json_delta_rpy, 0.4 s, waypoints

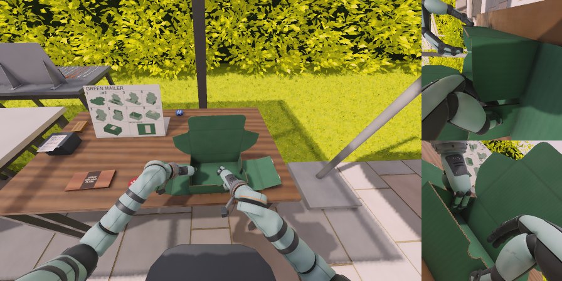R 398 -48 79, 35 14 -93, 86 35 37, 47, tips 12 8 104, 18 68 106, 4 69 105. L 471 94 39, 61 -3 -79, -4 100 -7, 0, tips 10 -33 103, 18 -42 105, 7 -43 106. Base. Head 0 42. Camera 111 -1 620, 69 0 -72, 0 -100 0

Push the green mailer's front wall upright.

{"right": {"position": {"x": 1.1, "y": 0.9, "z": -0.6}, "rotation": {"roll": 0.0, "pitch": -0.1, "yaw": 0.1}, "grip": 0.38, "thumb": {"thumb_x": 0.5, "thumb_y": 8.1, "thumb_z": 0.0}, "index": {"index_x": 0.0, "index_y": -0.1, "index_z": 0.0}, "middle": {"middle_x": 0.0, "middle_y": 0.1, "middle_z": 0.0}}, "left": {"position": {"x": 0.5, "y": 1.4, "z": -9.5}, "rotation": {"roll": 1.0, "pitch": -12.2, "yaw": 0.0}, "thumb": {"thumb_x": 5.8, "thumb_y": -26.8, "thumb_z": -13.7}, "index": {"index_x": -2.5, "index_y": 17.9, "index_z": -9.9}, "middle": {"middle_x": -3.2, "middle_y": 10.1, "middle_z": -6.3}}, "base": {"forward": 0.0, "left": -0.1, "turn_left": 0.0}, "head": {"pan": -0.1, "tilt": 0.0}}
